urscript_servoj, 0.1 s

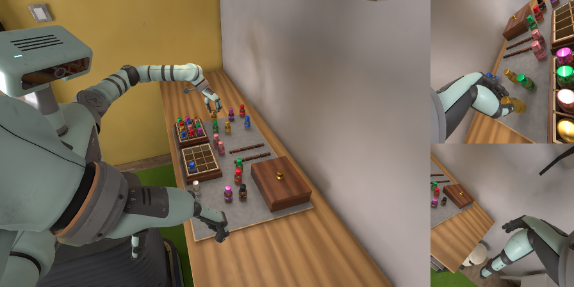R joints -36 101 101 108 151 -127 73, 336 -407 419, 0 0 -100, 100 0 0, 81, tips 13 -10 103, 18 89 104, 3 90 105. L joints 56 82 -43 89 121 -63 -9, 567 369 101, 0 0 -100, -76 65 0, 16, tips 13 -23 104, 18 -52 105, 4 -52 105. Torso joints 183. Base. Camera 360 -557 685, 16 75 -64, 96 -27 -7
servoj([-0.6351, 1.7636, 1.7649, 1.8929, 2.6276, -2.2107, 1.2788]) # right
rq_move(0) # right
set_thumb([0.013, -0.010, 0.103]) # right
set_index([0.018, 0.089, 0.104]) # right
set_middle([0.003, 0.090, 0.105]) # right
servoj([0.9701, 1.4285, -0.7487, 1.5469, 2.1063, -1.1057, -0.1591]) # left
rq_move(205) # left
set_thumb([0.013, -0.023, 0.104]) # left
set_index([0.018, -0.052, 0.105]) # left
set_middle([0.004, -0.052, 0.105]) # left
set_torso([0.183])
set_base([0.000, 0.000, 0.0000])

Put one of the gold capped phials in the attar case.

servoj([-0.6350, 1.7626, 1.7647, 1.8935, 2.6276, -2.2104, 1.2783]) # right
servoj([1.0393, 1.4907, -0.7407, 1.6390, 2.1282, -1.1668, -0.0263]) # left
rq_move(252) # left
set_thumb([0.013, -0.028, 0.103]) # left
set_index([0.018, -0.049, 0.104]) # left
set_middle([0.004, -0.050, 0.105]) # left
set_base([0.000, 0.000, -0.0003])
